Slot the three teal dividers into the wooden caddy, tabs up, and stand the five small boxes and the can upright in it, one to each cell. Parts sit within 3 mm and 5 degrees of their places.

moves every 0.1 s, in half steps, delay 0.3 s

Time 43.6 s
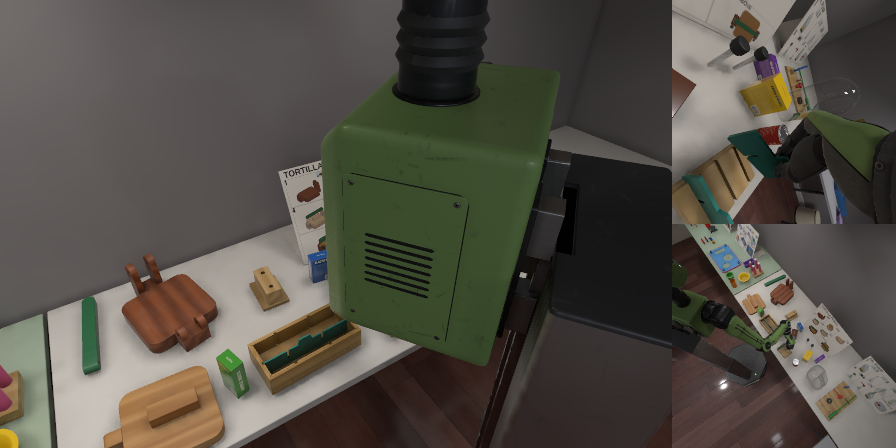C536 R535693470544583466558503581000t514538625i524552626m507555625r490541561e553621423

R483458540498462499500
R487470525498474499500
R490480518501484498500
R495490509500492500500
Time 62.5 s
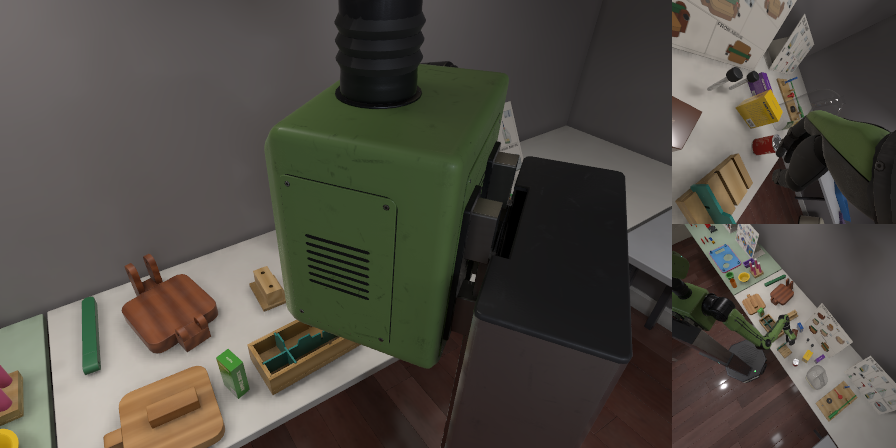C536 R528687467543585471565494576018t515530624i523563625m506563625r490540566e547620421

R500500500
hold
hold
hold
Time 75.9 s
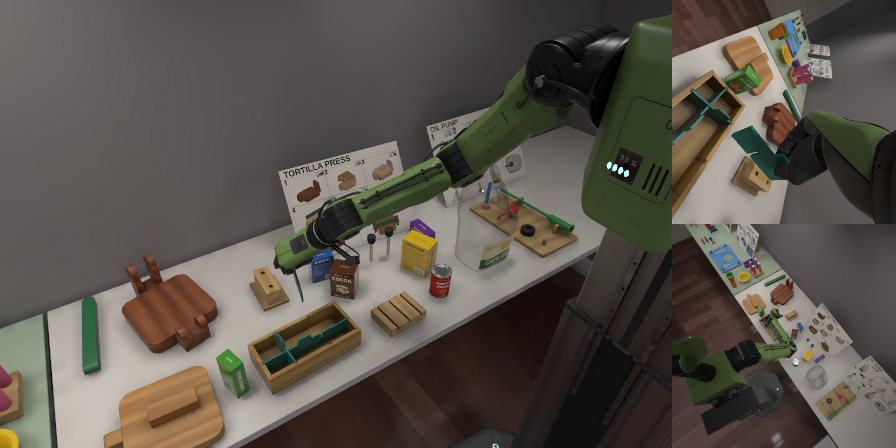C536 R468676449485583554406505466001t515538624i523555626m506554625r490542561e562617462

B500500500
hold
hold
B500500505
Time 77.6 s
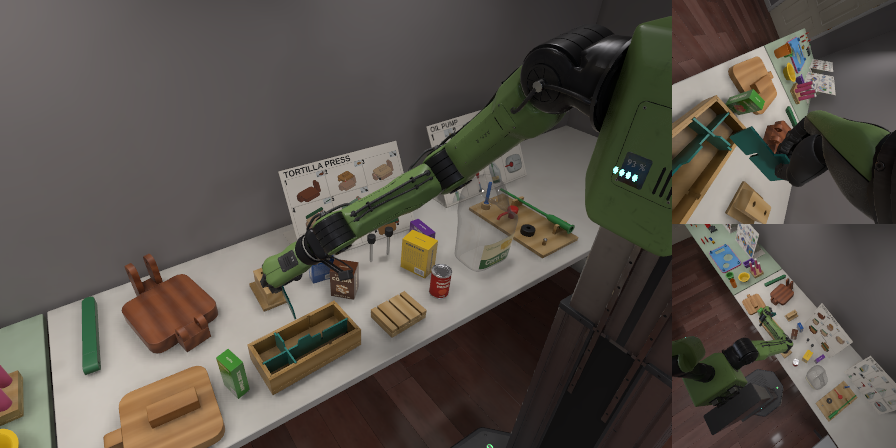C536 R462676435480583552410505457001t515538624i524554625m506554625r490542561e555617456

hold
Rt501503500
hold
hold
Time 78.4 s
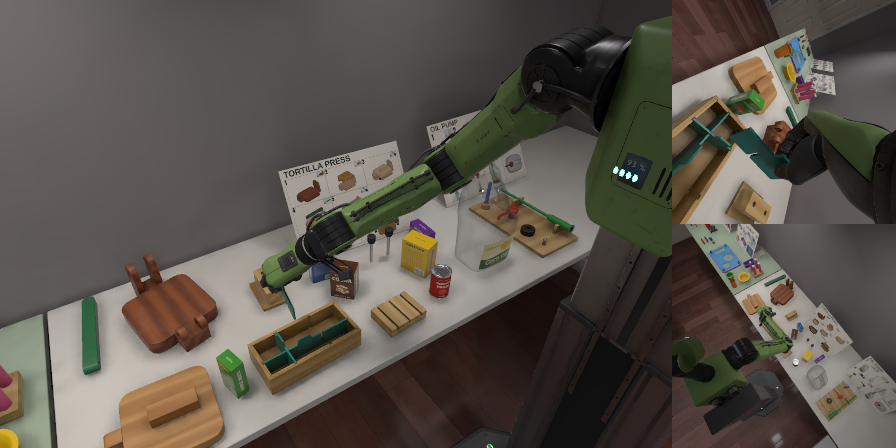C536 R462676435480583552410505457001t515538624i524554625m506554625r490542561e555617456

R500500497 B500500533
B500500528
hold
hold
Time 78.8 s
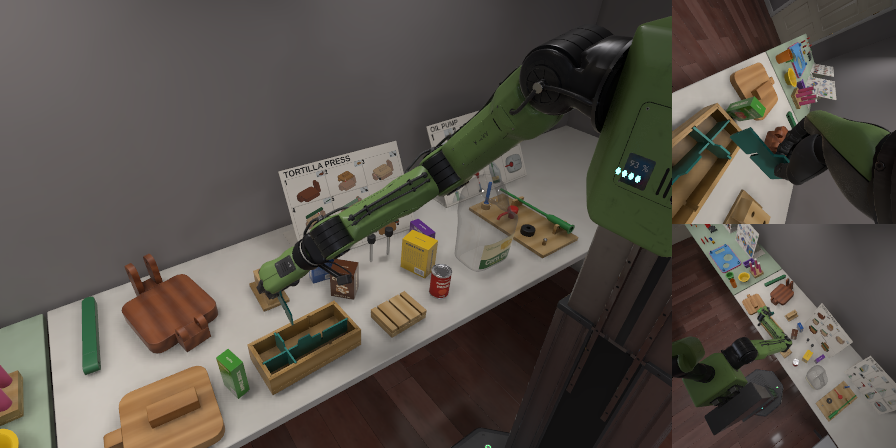C536 R459676426477583551412505452001t515538624i524554625m506554625r490542561e551617453

R502498504
hold
R500500500
hold
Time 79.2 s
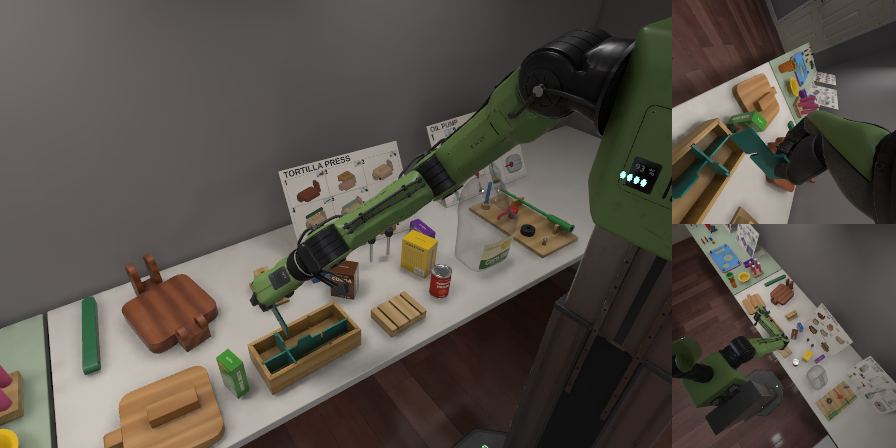C536 R458676423476583551414505450001t515538624i524554625m506554625r490542561e549617451

hold
hold
hold
hold
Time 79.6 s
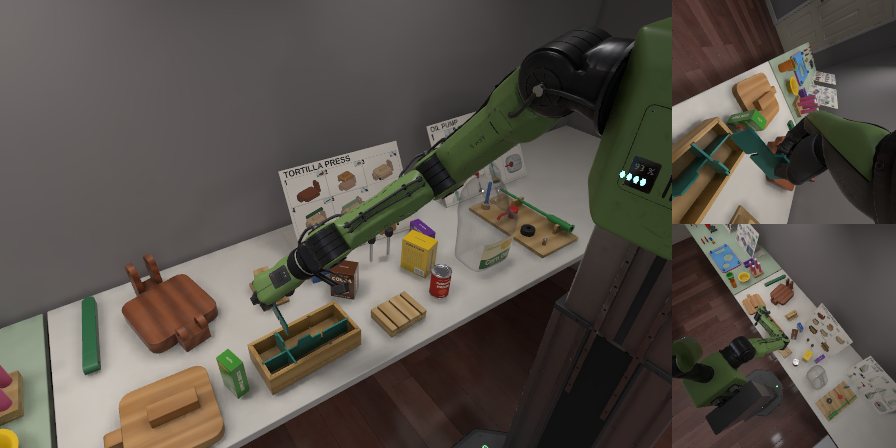C536 R458676423476583551413505450001t515538624i524554625m506554625r490542561e549617451

hold
B500500505
B500500516
B500500527
R500500497 B500500527
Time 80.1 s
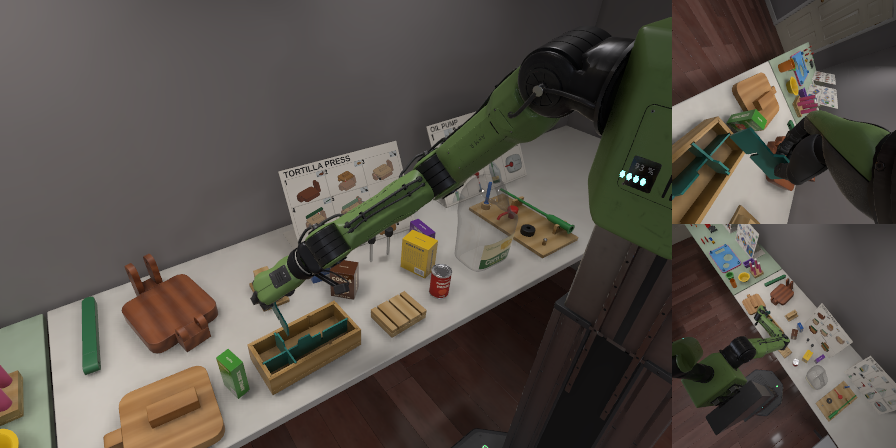C536 R458676423476583551413505450001t515538624i524554625m506554625r490542561e549617451

B500500516
R500500500
hold
hold
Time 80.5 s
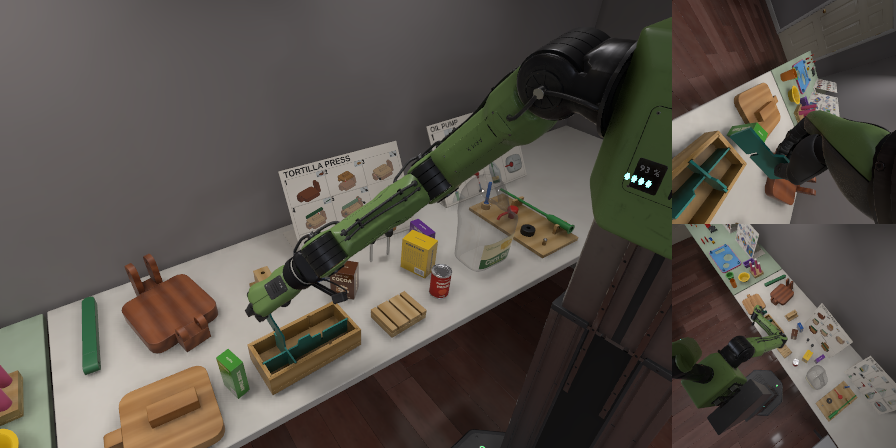C536 R456676412473583549417505445001t515538624i524554625m506554625r490542561e545617447

hold
hold
hold
hold
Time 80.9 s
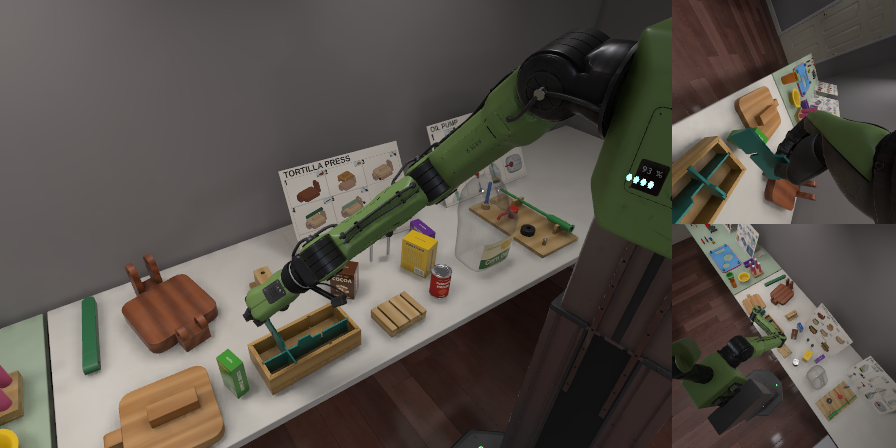C536 R456676412473583549417505444001t515538624i524554625m506554625r490542561e545617447

hold
hold
hold
hold
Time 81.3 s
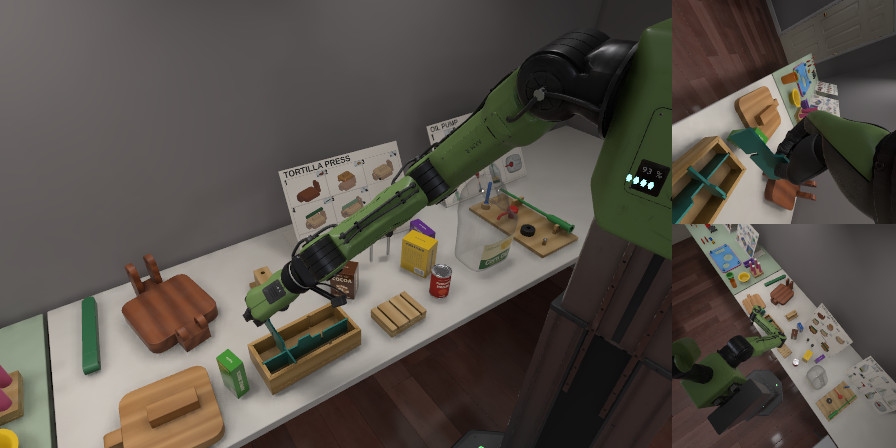C536 R456676412473583549417505444001t515538624i524554625m506554625r490542561e545617447

hold
R505508509497500500500
R513520521
R527534540493500499500
R537546556488500498500
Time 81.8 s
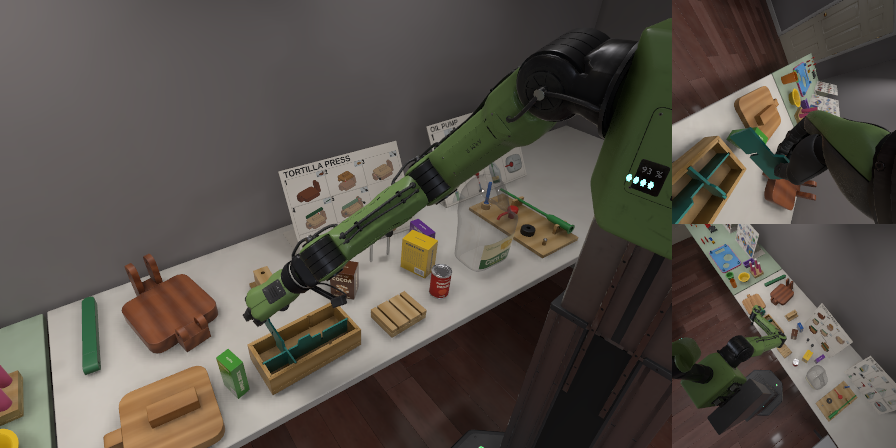C536 R456677413473583548417505445001t515538624i524554625m506554625r490542561e545617447

R551556573484500497500
R562558582481500495500
R571552584481500492500
R567544576482500490500
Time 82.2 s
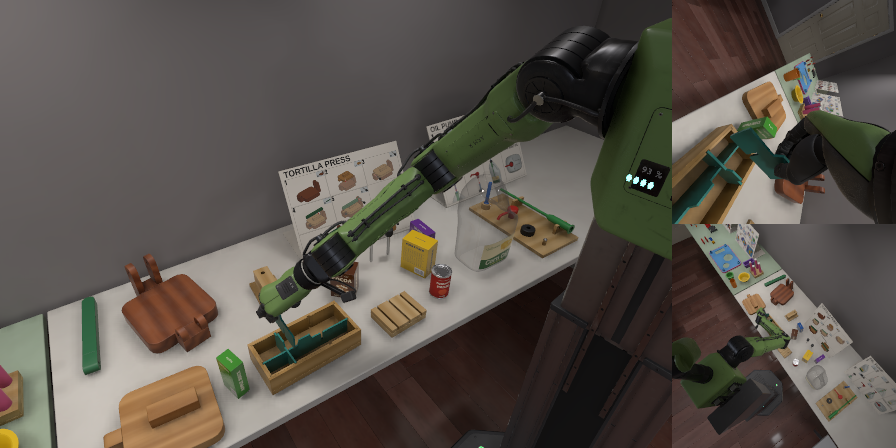C536 R463686423473587542417501444001t515538624i524554625m506554625r490542561e550612456

R551540555485500493500
R534540534491500495500
R517536514
R506528502
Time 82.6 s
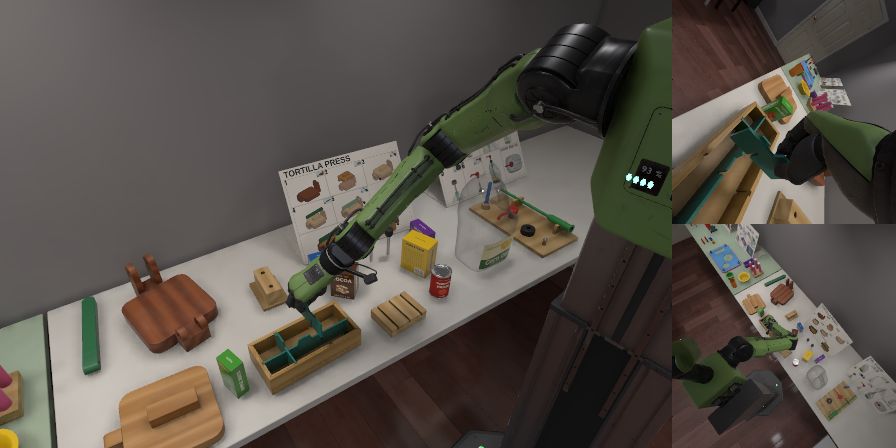C536 R476696438478593530417499444001t515538624i524554625m506554625r490542561e555604465

R501516498
hold
hold
hold
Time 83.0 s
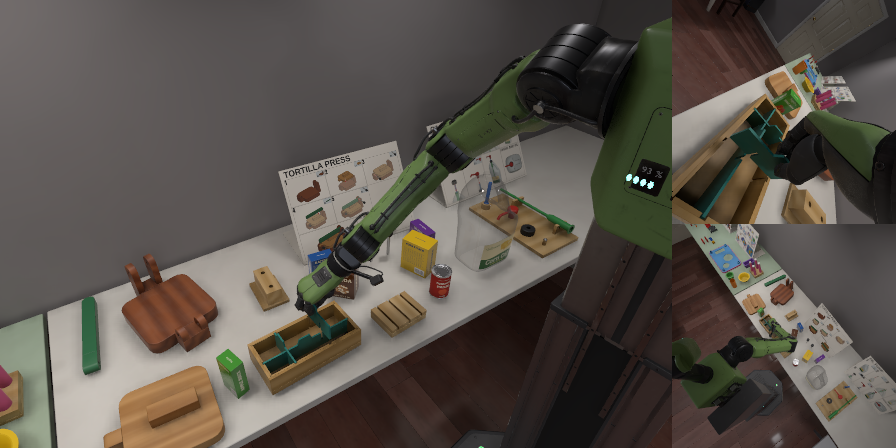C536 R479702440479593529417499444001t515538624i524554625m506554625r490542561e558608463

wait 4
R501500498
R500502497500502500500
R500508497
R501512498
R503510500
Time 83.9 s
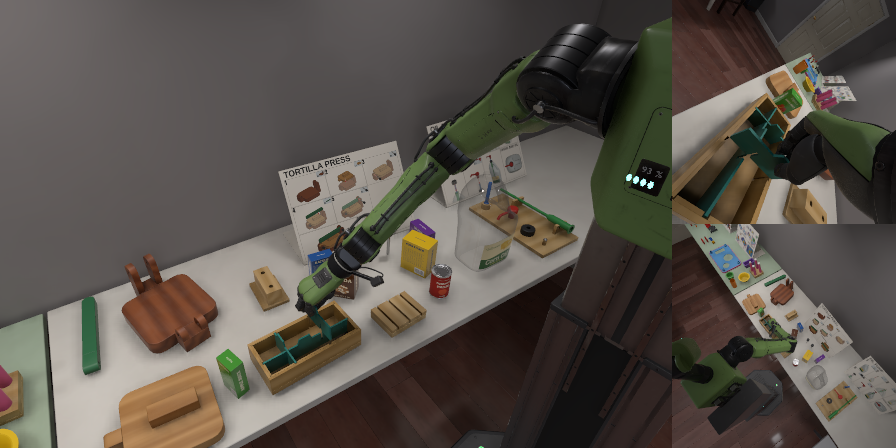C536 R479702440479593529417499444001t515538624i524554625m506554625r490542561e558608463

R500506500
R497502503499500502500
R497502503
R499504504
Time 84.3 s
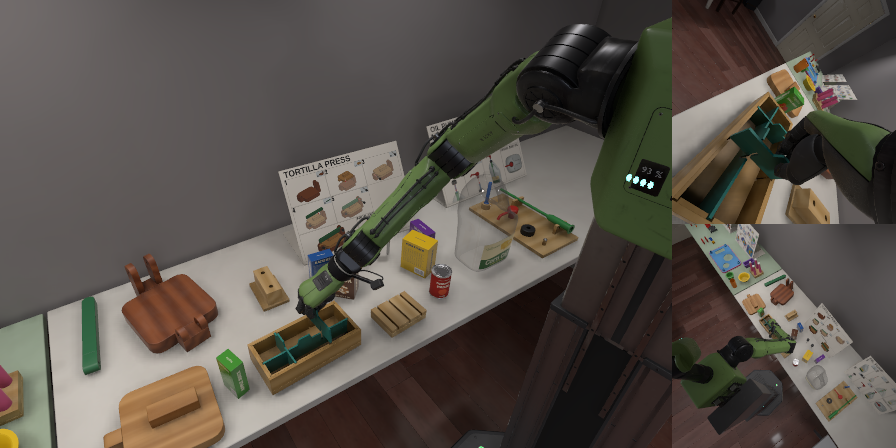C536 R479704440479593529417499445001t515538624i524554625m506554625r490542561e558610461

R500508500
R500512497
R501514496503500500500
hold
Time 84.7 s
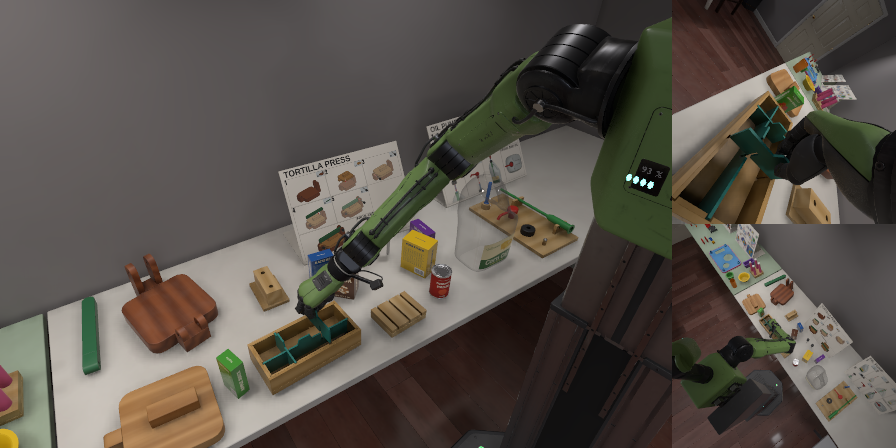C536 R478705440479593529417498445001t515538624i524554625m506554625r490542561e558611460

hold
R500500500
hold
hold
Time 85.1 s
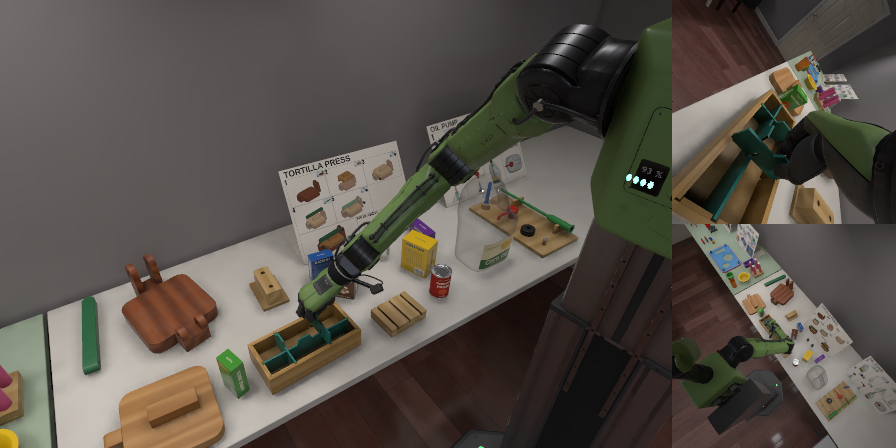C536 R478707440479593530417499445001t515538624i524554625m506554625r490542561e558613459

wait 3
R500508500503500500500
R498518499
R500524497503500500500
R501524496504500498500
R501522498
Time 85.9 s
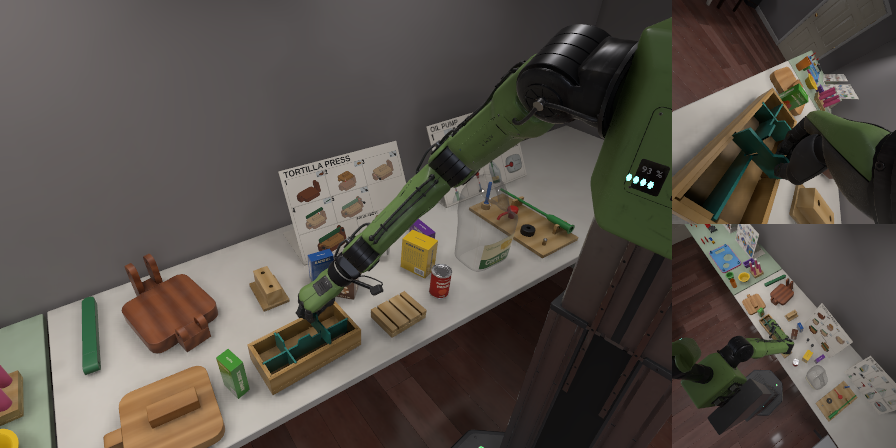C536 R478709440479593531417500445001t515538624i524554625m506554625r490542561e558614457

R501522498
R500516500
R500512500
R500506500500498500500
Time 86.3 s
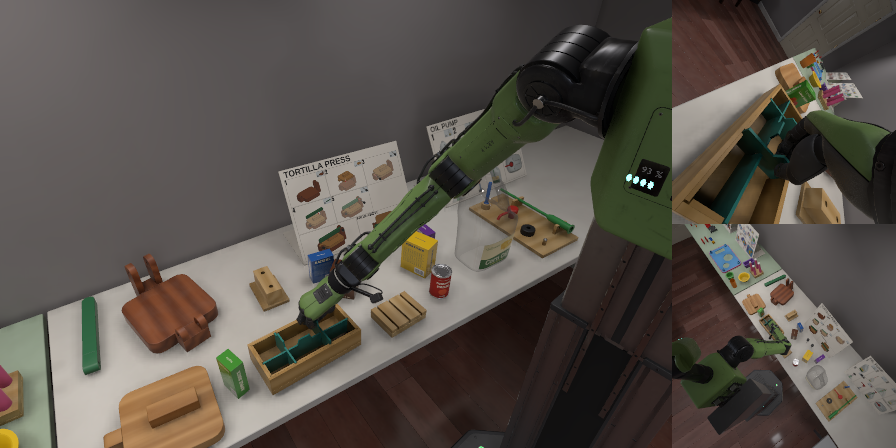C536 R478714440480592533416501445001t515538624i524554625m506554625r490542561e558618452

hold
R500500500500500500500t501504498m500499500
hold
R500500500
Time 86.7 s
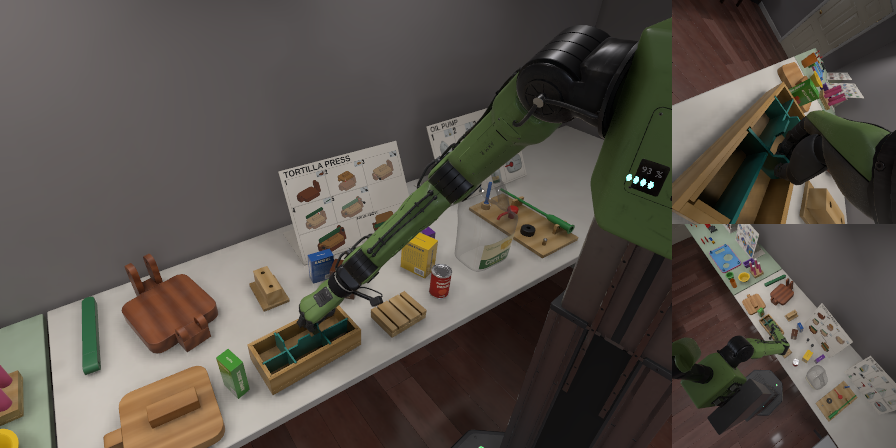C536 R478716439479592533417501444001t515538624i524554625m506554625r490542561e558619451

hold
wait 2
Rt500502500i500499500m500499500
Rt500499500i500499500m500499500
Rt500498500i500502500m500502500
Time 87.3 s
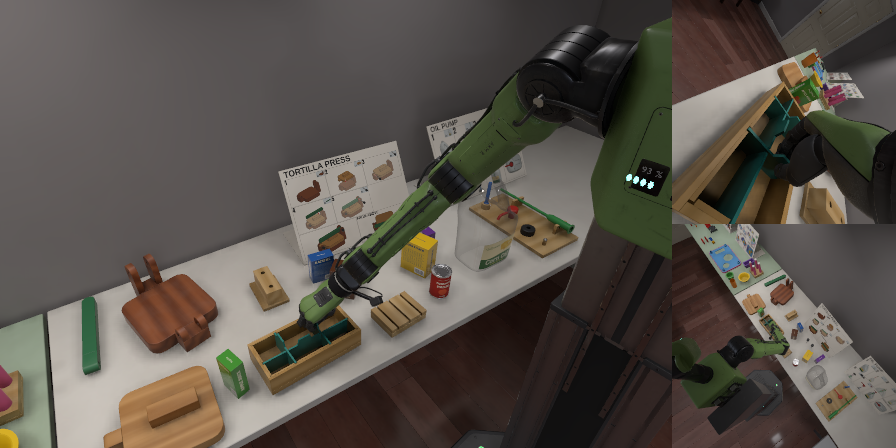C536 R478716440479592533417501445001t515538624i524554625m506555625r490542561e558619451

Rt500497500i500503500m500503500
Ri500504500m500504500
Ri500504500m500504500r500499502
Rt500499500i500503500r500499503
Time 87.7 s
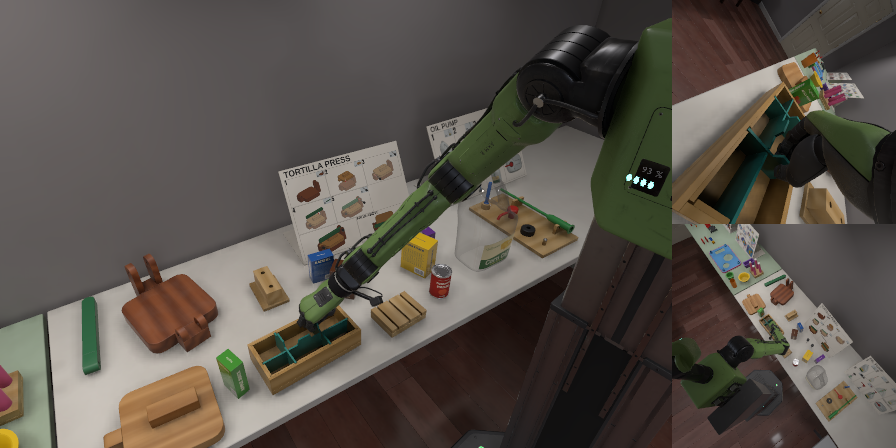C536 R478716440479592533417501445005t515536624i524556625m506556625r490542561e558619451

Rr500499504
hold
Rt500499500r500500502
hold
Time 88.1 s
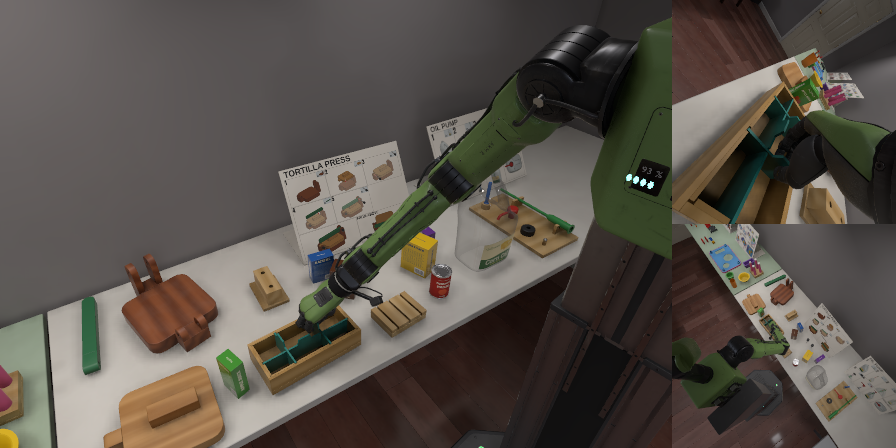C536 R478716440479592533417501445010t515534624i524560625m506560625r490540564e558619451

hold
R499490502t500491500i500509500m500509500
R499478502t500483500i500517500m500517500
R497462503t500476500i500524500m500524500
R496450507498506499500t500474500i500525500m500524500
R480446530497524497500t500473500i500526500m500526500
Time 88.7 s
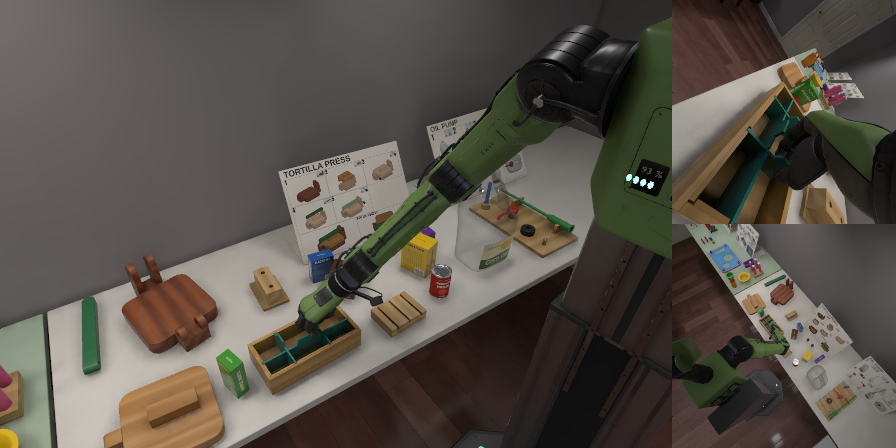C536 R478714440479592533417501445021t515529624i524565625m506565625r490540566e558617453

R467450556497544497500t500480499i500519499m500520500
R469460573500556497500
R479470582501560498500
R495478584506562499500
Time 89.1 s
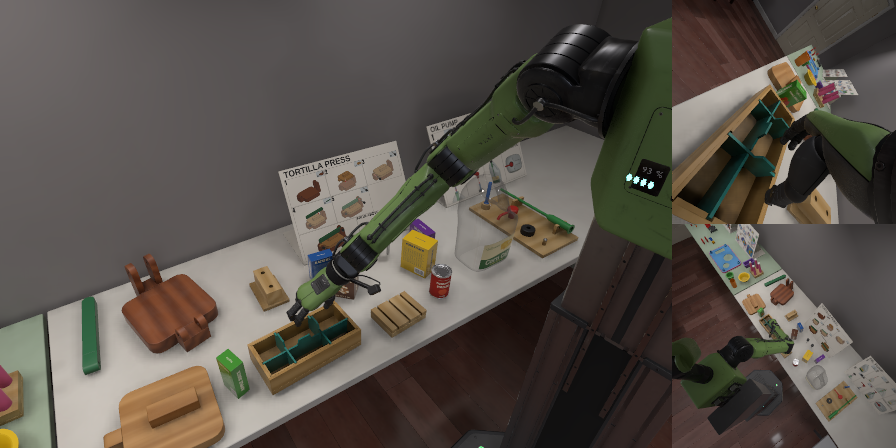C536 R476705444484593534411501454088t515496625i524599626m506597626r490540566e555610460

R508480587513562500500
R522480586516562500500
R530478587519560502500
R538476586520558504500
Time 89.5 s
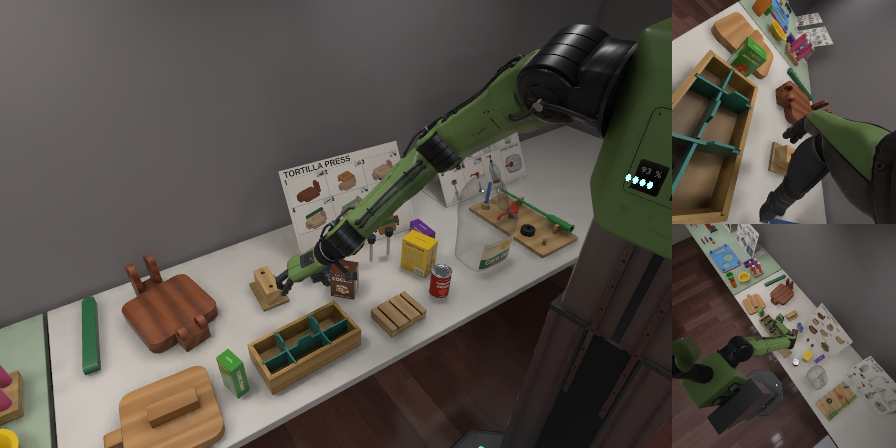C536 R474699461501592539400503496096t515489623i524603625m506605626r490540566e551606463

R547472585525558505500
R553468580526556506500
R555464574528554507500
R552462563526546509500
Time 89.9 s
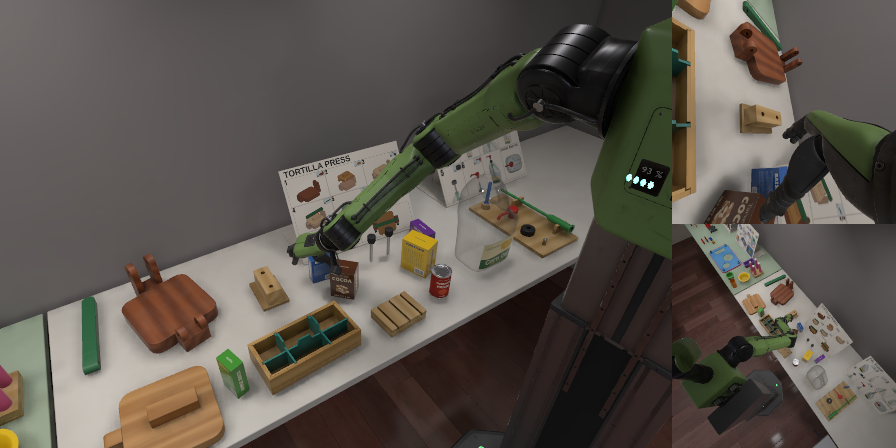C536 R481694479518587546408498539096t515489623i524603625m506605626r490540566e550604464

R543466551525538508500
R532474537519528505500
R522482521513518503500
R511488509507508501500
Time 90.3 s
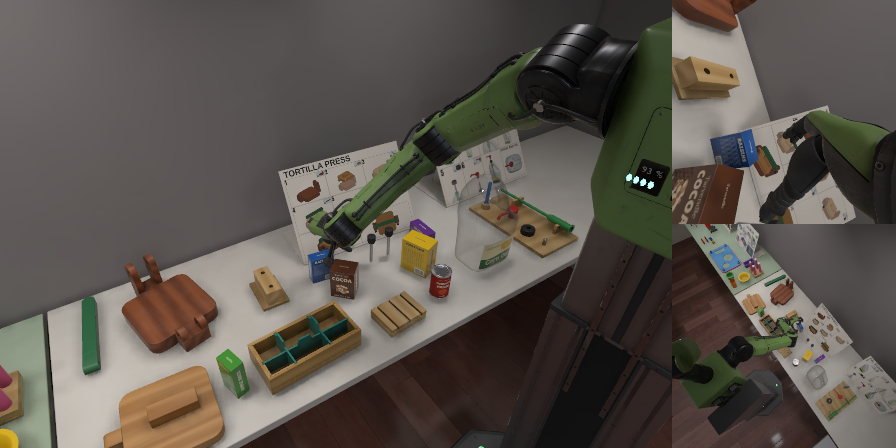C536 R493687494531579553428483567096t515489623i524603625m506605626r490540566e550603465

R505494504
hold
hold
B500500499
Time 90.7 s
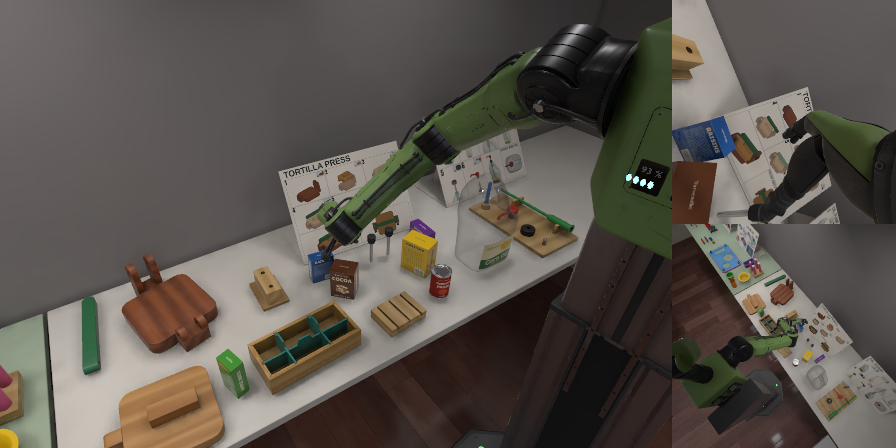C536 R497684498535576555436476573096t515489623i524603625m506605626r490540566e550603465

B496500490
B491500474
R503500503 B485501455
R508500506 B480501442
B477501435
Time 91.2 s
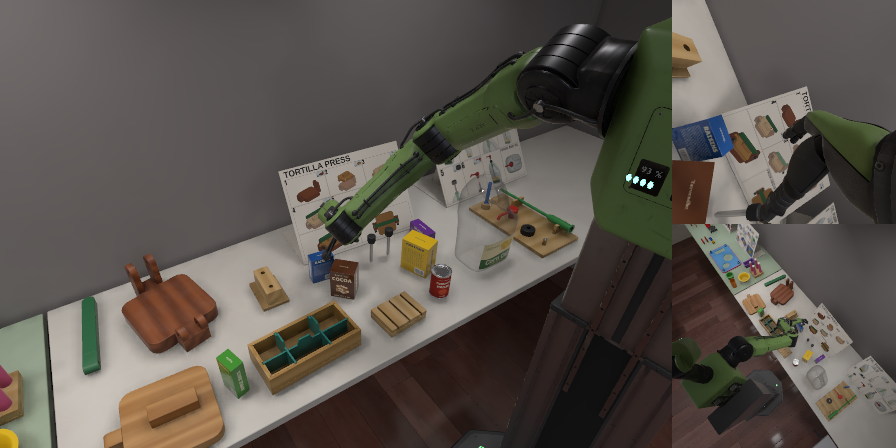C536 R499684500537575555437476574096t515489623i524603625m506605626r490540566e554603468

B478501436
B481501443
B485501457
B491500476
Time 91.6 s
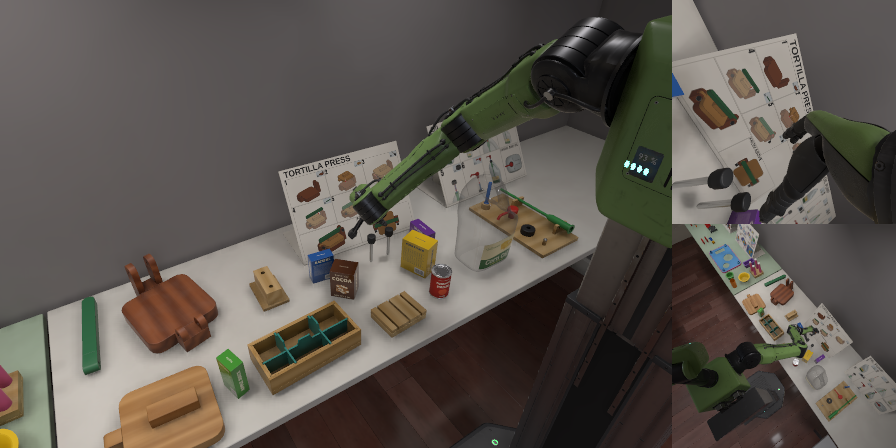C536 R528684524545575548450477584096t515489623i524603625m506605626r490540566e578603482

hold
R493498496
hold
hold
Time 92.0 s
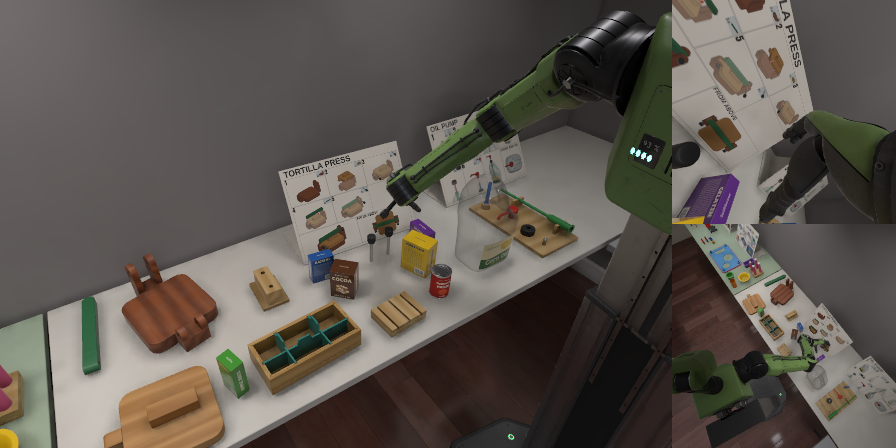C536 R549684536550576543460476589096t515489623i524603625m506605626r490540566e590603488

hold
R504500501
hold
hold
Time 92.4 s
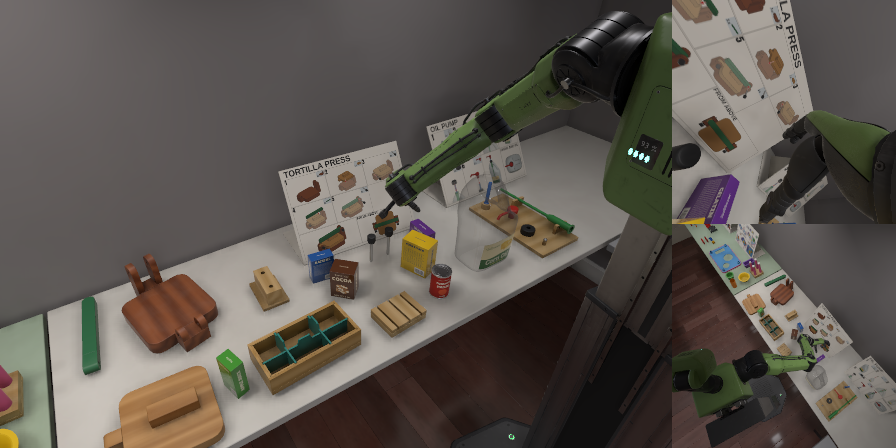C536 R547684535550575543459476588096t515489623i524603625m506605626r490540566e589603488

R498500499
hold
hold
hold
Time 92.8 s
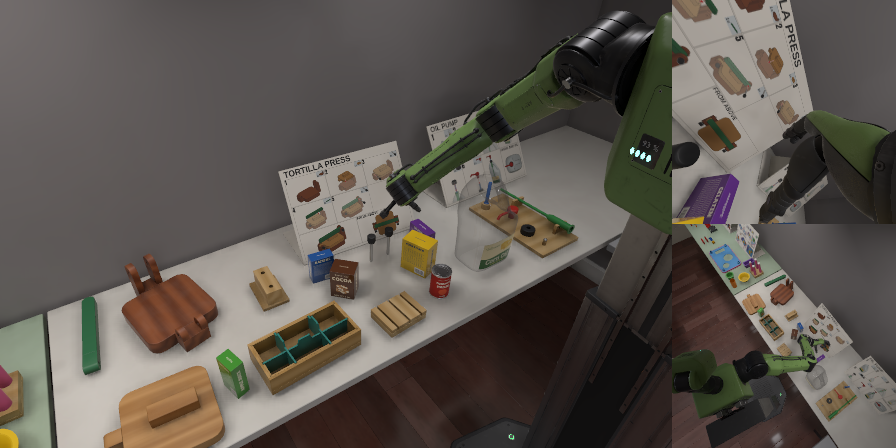C536 R547684535550575543459476588096t515489623i524603625m506605626r490540566e589603488

hold
hold
R507512501496498502500
R516528503492494504500
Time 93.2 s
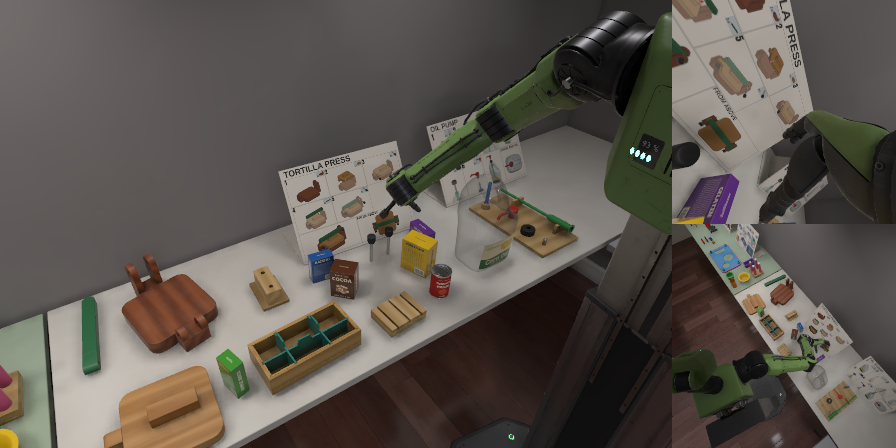C536 R548684535550575543459477588096t515489623i524603625m506605626r490540566e589603488

R530548504486490507500
R539562503480488509500
R547568500475486511500
R551564498475488511500
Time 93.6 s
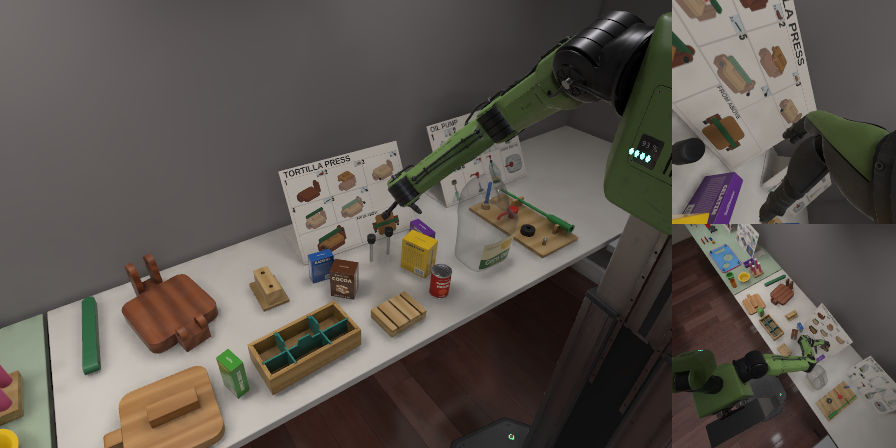C536 R549688535547578541457479588096t515489623i524603625m506605626r490540566e592603488

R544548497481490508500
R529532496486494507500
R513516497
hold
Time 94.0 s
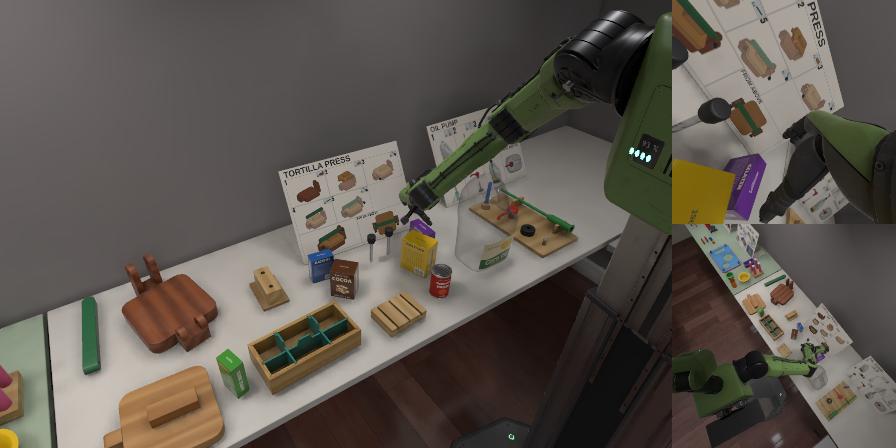C536 R559702535538587532451490586096t515489623i524603625m506605626r490540566e599604487

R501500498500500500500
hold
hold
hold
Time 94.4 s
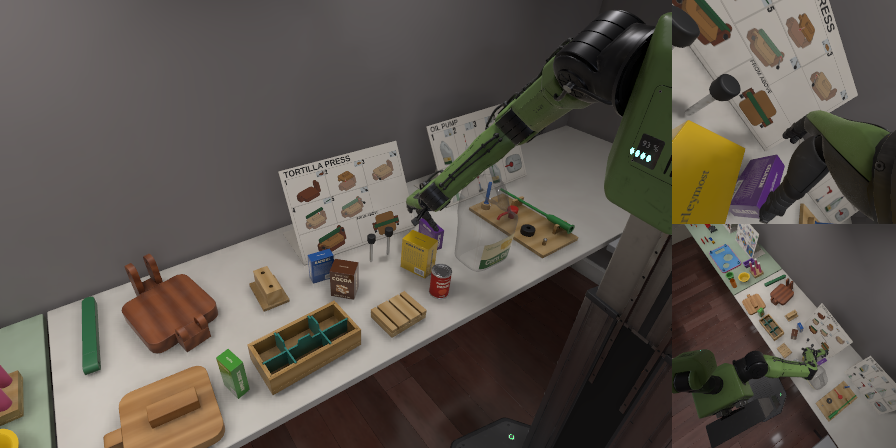C536 R561705534536589529449493586096t515489623i524603625m506605626r490540566e600604487

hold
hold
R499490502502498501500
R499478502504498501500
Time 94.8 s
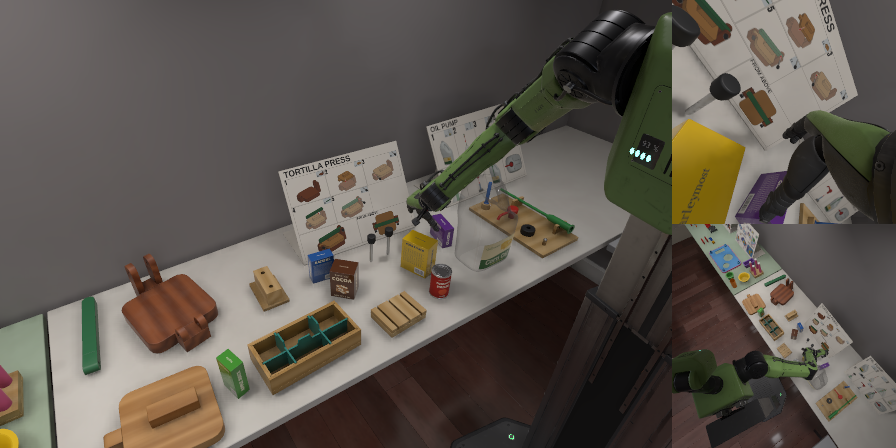C536 R562704534536589529449493586096t515489623i524603625m506605626r490540566e601604487

R500464500506498502500
R497456495506498505500
R472460474506506515500
R441470452502518525500
R416476436501528537500
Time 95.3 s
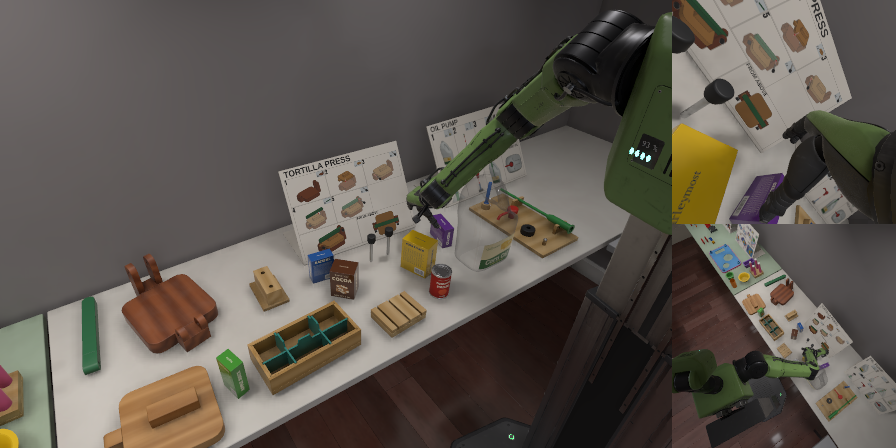C536 R561699535534588532448490585096t515489623i524603625m506605626r490540566e602598491

R405478430498532540500
R405478424497534539500
R408480419494532536500
R416482410490530534500
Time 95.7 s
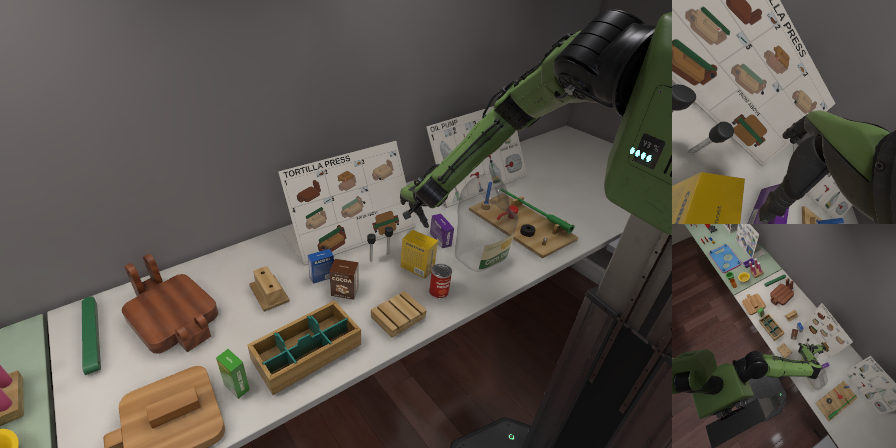C536 R548693525520593530464479591096t515489623i524603625m506605626r490540566e597600490

R424486404486526530500
R429488397482520524500
R434490394481516520500
R440492391479514516500
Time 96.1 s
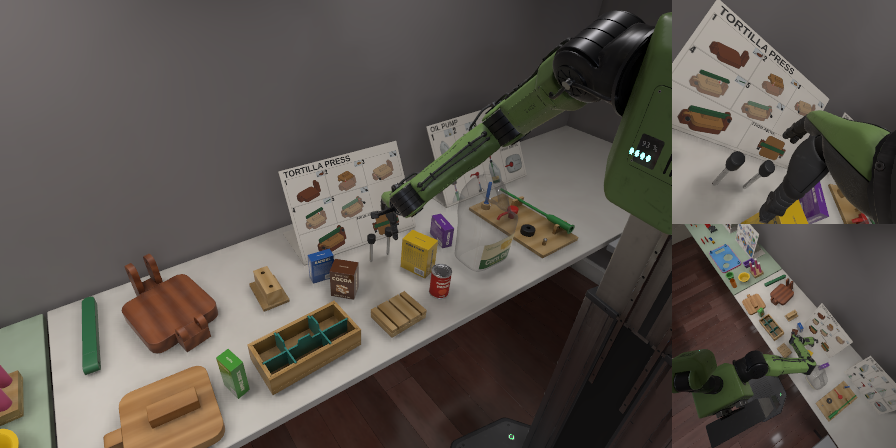C536 R528689507501598522491478597096t515489623i524603625m506605626r490540566e591608483

R441492389479510513500
R442490388478506511500
R446486386477504509500
R449484386477502509500
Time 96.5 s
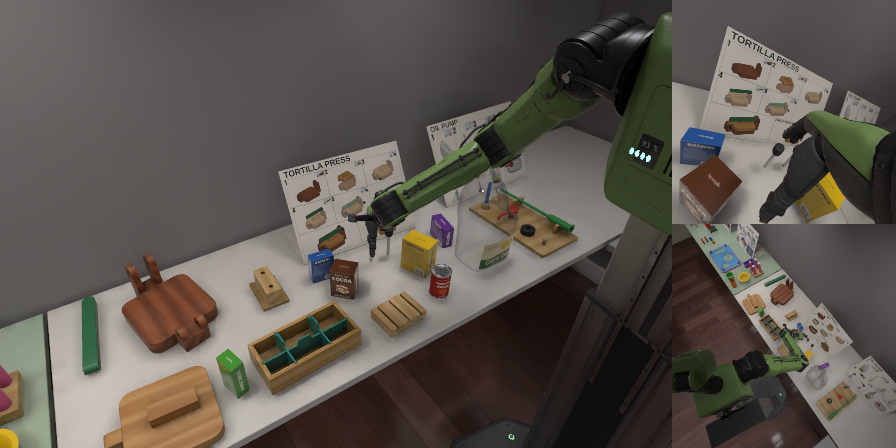C536 R514687484489599509505492600096t515489623i524603625m506605626r490540566e585617473

R451480387478500508500
R452476385476500507500
R455472385478500505500
R458468385478498505500
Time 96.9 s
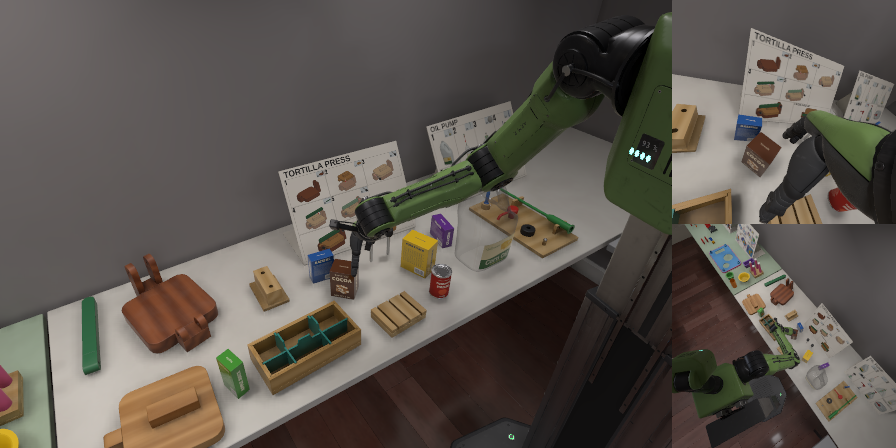C536 R503684461482598493508508599096t515489623i524603625m506605626r490540566e578624461

R458464385478496505500
R460458384477494502500
R465456385477492502500
R468454388477492502500
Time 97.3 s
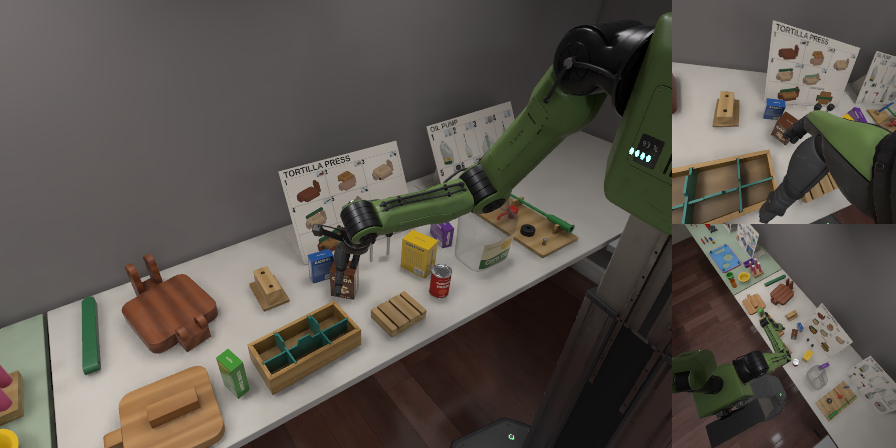C536 R493677437479595477507525597096t515489623i524603625m506605626r490540566e571628447

R471452393480492502500
R477454406483492502500
R484460422486492501500
R490470443490494500500
